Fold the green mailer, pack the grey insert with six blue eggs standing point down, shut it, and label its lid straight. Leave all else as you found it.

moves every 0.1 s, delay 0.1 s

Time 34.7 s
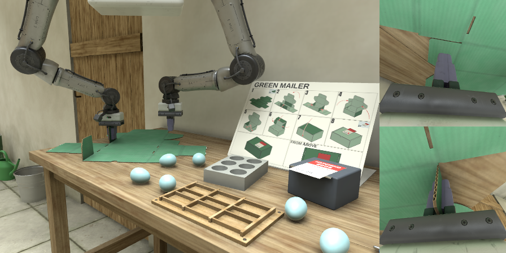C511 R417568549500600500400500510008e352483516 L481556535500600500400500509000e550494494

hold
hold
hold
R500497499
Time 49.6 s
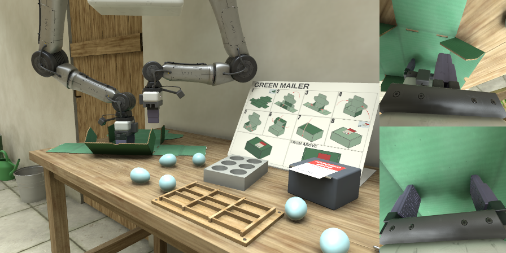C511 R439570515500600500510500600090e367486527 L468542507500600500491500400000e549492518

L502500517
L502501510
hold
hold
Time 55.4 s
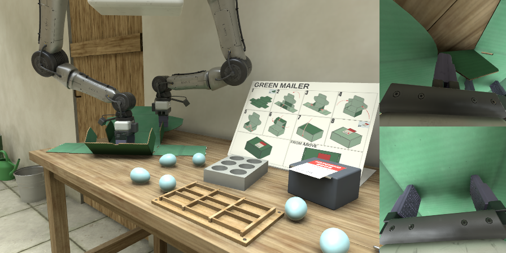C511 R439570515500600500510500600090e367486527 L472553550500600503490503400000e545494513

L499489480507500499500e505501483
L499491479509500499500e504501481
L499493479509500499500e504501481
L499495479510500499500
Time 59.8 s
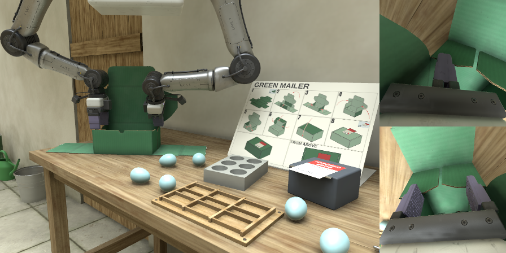C511 R412549521501600501509499600077e339467528 L470549527504590543492543410000e548494492

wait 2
L507499496
L514493493499503501500
L527490487495511503500
L536489483491522506500
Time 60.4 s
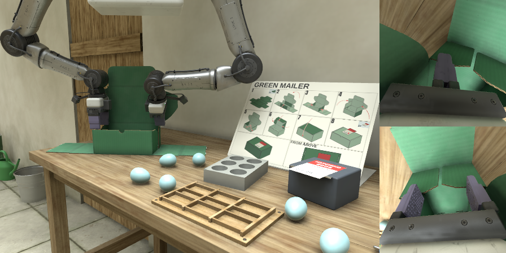C511 R412549521501600501509499600078e339467528 L474547525504591541488541410000e553492490

L546498480486535509500
L550508479482544511500e530478468
L551514480482549512500e533475476
L550518480484550511500e541472500
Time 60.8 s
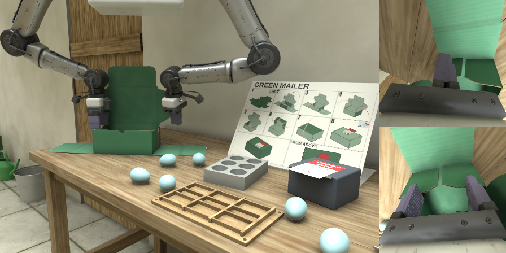C511 R412549521501600501509499600078e339467528 L493547516506598516436516425000e567483478

L550527484489551508500e540473513
L547536489495550505500e531478515
L538539491498542502500e517487508
L529536494499531501500e505495503
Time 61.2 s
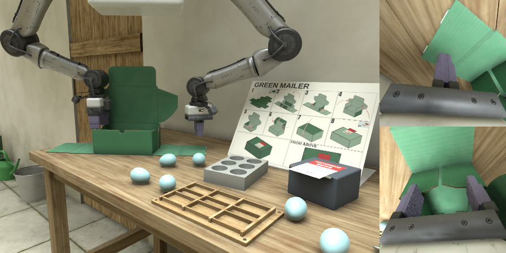C511 R412549521501600501509499600078e339467528 L514560510500600501401500487000e580473483

L516528496500517500500e500501505
L506518498500506500500e497504506
L498509499e496505503
L496503498
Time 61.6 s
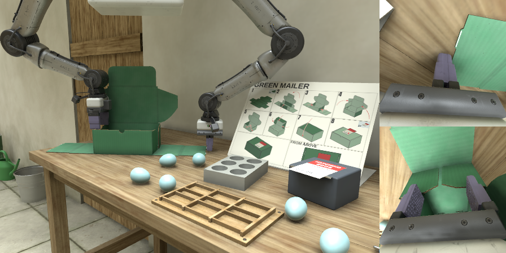C511 R412549521501600501509499600078e339467528 L520571510500600501400500510000e579474485

L495501499
L494500499
L495497499500500500500
L496493499
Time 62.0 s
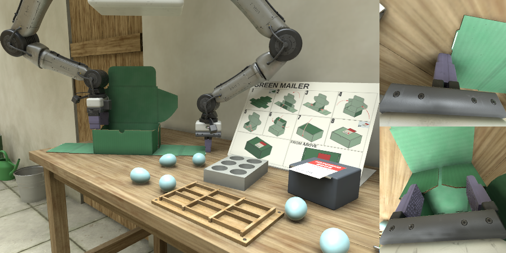C511 R412549521501600501509499600077e339467528 L518571510501600500400500510000e578475485

L495488499
L494485499
L492483499
L491483499
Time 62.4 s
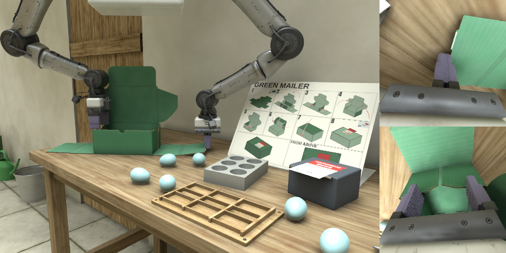C511 R412549521500600501509499600077e339467528 L517566510501600500400501510000e580474485

L490484499
L489486499
L487487499
L486487499
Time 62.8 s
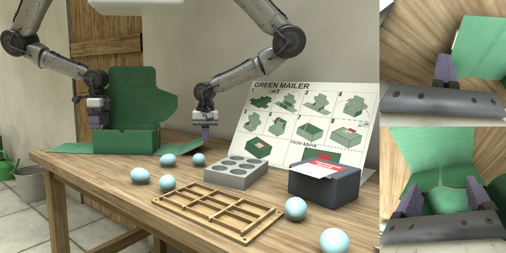C511 R412549521500600501509499600077e339467528 L515559510501600500400501510000e581473485

L484487500
L484489500
L483491500
L482493500500500502540
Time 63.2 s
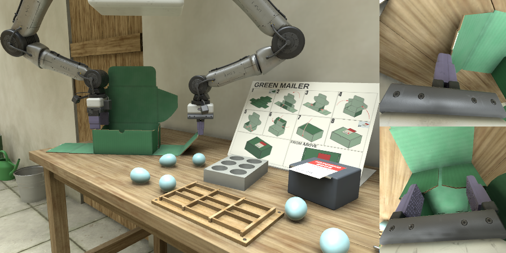C511 R413549521500600501509499600077e339467528 L510553510501600500400501510000e579474485

L483497500500500505540
L485502499501500509540
L488509499502500517540
L490516499502500524537
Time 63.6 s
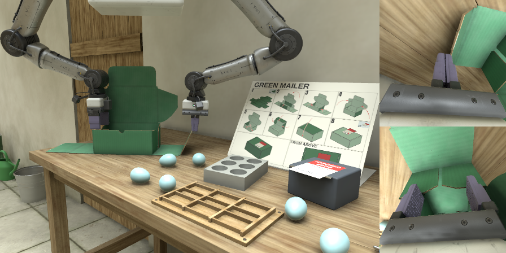C511 R413549521501600501509499600077e339467528 L504551511491600501401491510011e580474485

L495514499502500524500
L497512499502500520500
L496515499501500512500
L497517499500500504500
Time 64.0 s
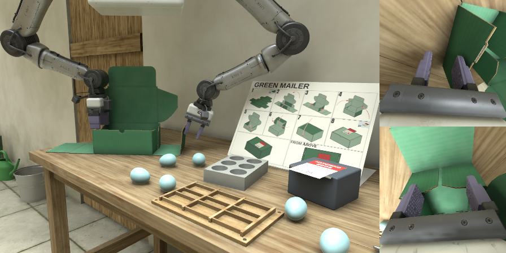C511 R413549521501600501509499600077e339467528 L502558511461592504408461509041e584470486

L497516500500500499500
L496512499
L493503499500500502500
L490493499500500506500
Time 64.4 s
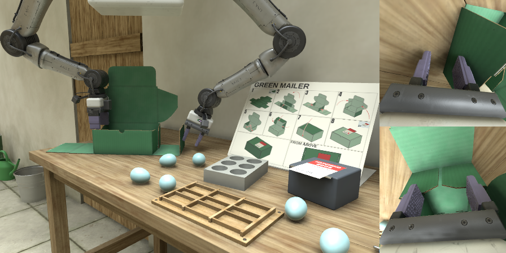C511 R413549521501600501509499600077e339467528 L500564511460592504409460509041e581473487

L486486500501500509500
L483482500501500510500
L480482500501500509500
L477483501500500507500
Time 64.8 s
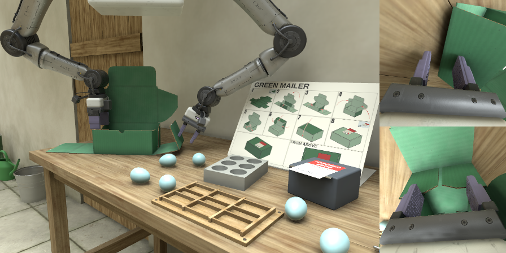C511 R413549521501600501509499600078e339467528 L494557512448585505415448508041e582472488

L475485501500500505500e491507496
L474487501
L474490500500500497500
L475492500499500493500
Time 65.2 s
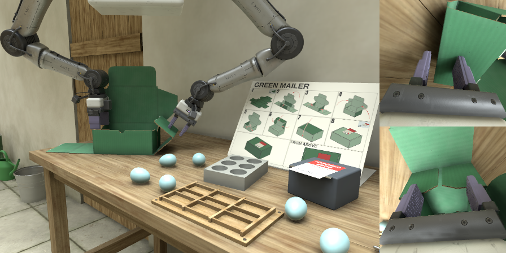C511 R413549521501600502509498600078e339467528 L484551513444583506418444508041e577476486

L476494500499500490500
L478497500499500488500
L481499500499500486500
L483501500498500484500
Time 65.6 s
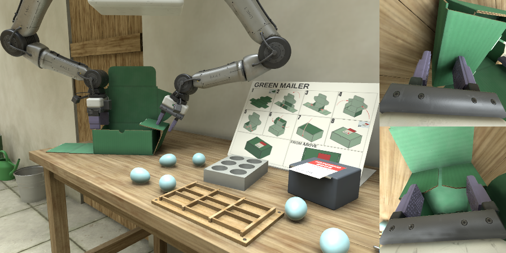C511 R413549521501600501509498600078e339467528 L474548514457590504410457509041e565485484

L484504500498500484500
L484507500499500485500
L487510500499500485500
L490512499499500486494
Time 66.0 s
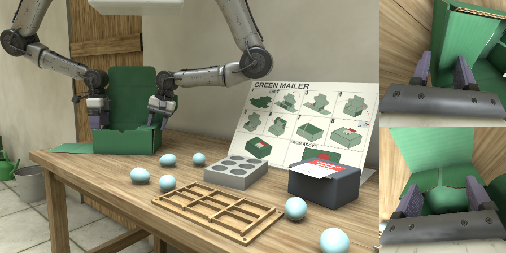C511 R413549521501600501509498600078e339467528 L466550515481598502402481509041e550492485

L495514499499500486500
L500516499499500486484
L504516499499500486500
L503516498499500487490
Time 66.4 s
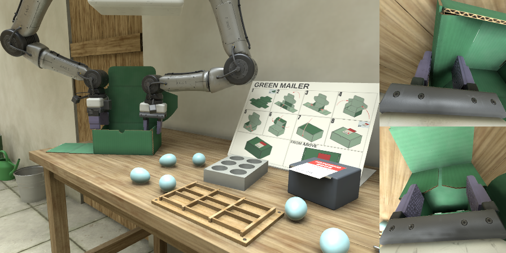C511 R413549521501600501509498600077e339467528 L466555515500600501400500509030e540496486

L503514498499500488490
L505513498499500490479
L505512498500500496500
L503511498500500502500
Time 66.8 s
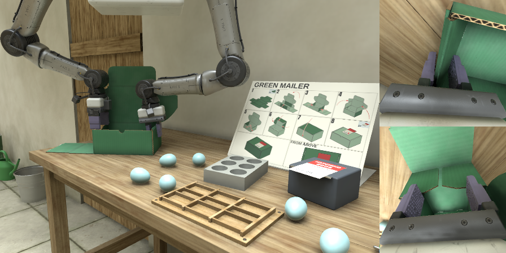C511 R413549521501600501509499600077e339467528 L468559514515599499402515509022e537497487

L501510498500500507500
L500508498501500509500
L500508498500500507500
L500507498500500504500
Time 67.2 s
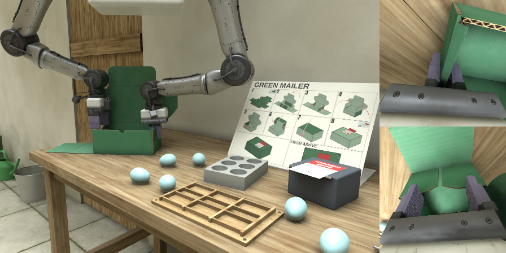C511 R413549521501600501509499600077e339467528 L468560514503600500400503509011e542495486

L501506499500500502500
L501505499500500500496
hold
hold
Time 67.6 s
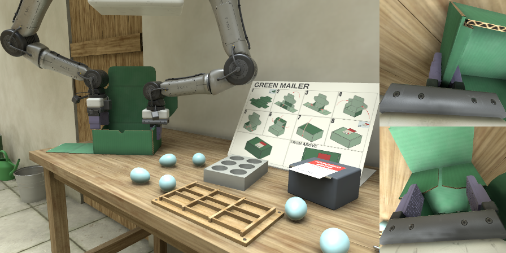C511 R413549521501600501509499600077e339467528 L468560514500600501400500509009e543495486

hold
hold
hold
hold
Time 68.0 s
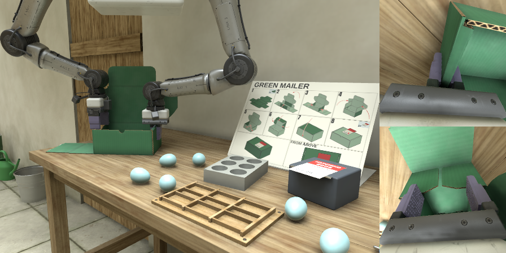C511 R413549521501600501509499600077e339467528 L468560514500600501400500509009e543495486

L501506498
L501508498
L501511498
L501514498500500500506
